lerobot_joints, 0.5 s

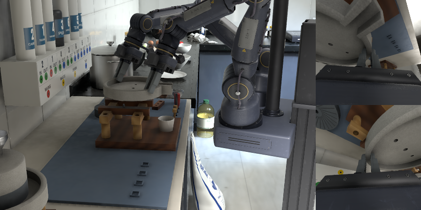R joints -34 62 30 57 -40 56 3, 499 277 209, 23 43 -87, -88 48 0, 11. L joints 11 -12 9 128 -54 58 87, 325 370 208, 22 44 -87, -89 45 0, 11. Torso joints 511. Base. Camera -246 1548 565, 40 -87 -30, -91 -42 0
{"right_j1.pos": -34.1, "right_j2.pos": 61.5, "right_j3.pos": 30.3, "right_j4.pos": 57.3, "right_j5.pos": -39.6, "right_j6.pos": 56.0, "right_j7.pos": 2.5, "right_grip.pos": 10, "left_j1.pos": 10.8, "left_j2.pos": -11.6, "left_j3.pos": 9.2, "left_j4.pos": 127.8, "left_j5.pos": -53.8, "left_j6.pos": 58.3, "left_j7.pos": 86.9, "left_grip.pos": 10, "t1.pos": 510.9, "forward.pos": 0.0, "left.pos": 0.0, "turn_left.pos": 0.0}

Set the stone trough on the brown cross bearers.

{"right_j1.pos": -33.6, "right_j2.pos": 63.5, "right_j3.pos": 30.9, "right_j4.pos": 53.5, "right_j5.pos": -39.2, "right_j6.pos": 57.0, "right_j7.pos": -0.3, "right_grip.pos": 0, "left_j1.pos": 11.1, "left_j2.pos": -8.9, "left_j3.pos": 9.4, "left_j4.pos": 126.0, "left_j5.pos": -54.6, "left_j6.pos": 58.1, "left_j7.pos": 87.9, "left_grip.pos": 0, "t1.pos": 511.4, "forward.pos": 0.0, "left.pos": -0.2, "turn_left.pos": 0.0}
